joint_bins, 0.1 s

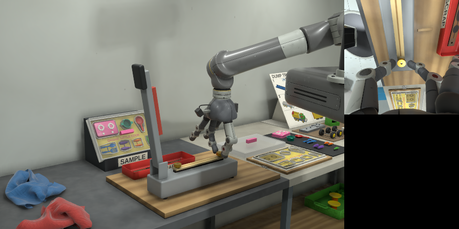R joints 35 91 71 109 108 -86 -93, 529 164 117, 0 0 -100, 97 23 0, 29, tips 0 -27 176, 30 125 157, 0 25 178, -30 124 158. Torso joints 953. Camera -691 689 543, 93 -27 -23, -28 -96 1

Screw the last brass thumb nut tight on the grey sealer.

129 129 130 128 128 125 91 49 128 128 128 128 128 128 128 128 128 128 128 128 127
